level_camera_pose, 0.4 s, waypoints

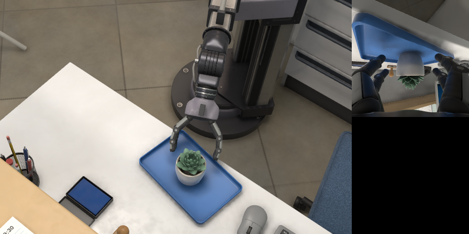R 119 1264 772, -15 65 -74, 98 0 -19, 105, tips 19 -60 146, 18 60 147, -18 61 147, -18 -60 147. Camera 1315, 4 82 57, 100 -5 0
R530816443485565426598500481105t500500500i500500500m500500500r500500500

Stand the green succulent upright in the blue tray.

R532815455485563424598500481118t500493500i500506500m500506500r500493500
